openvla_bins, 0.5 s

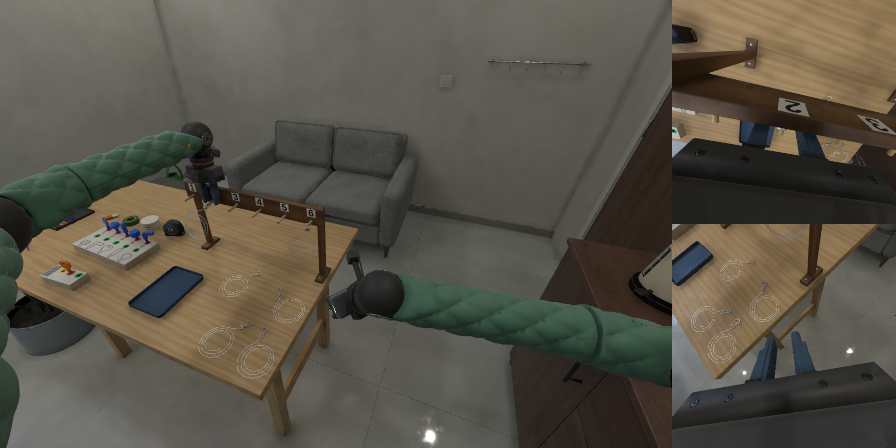R 2 188 731, -39 28 88, 83 -31 46, 22. L -415 -80 984, -2 85 52, 93 20 -31, 33. Camera 729, 0 -83 -56

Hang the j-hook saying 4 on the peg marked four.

128 128 128 128 128 128 50 128 128 128 128 128 128 77
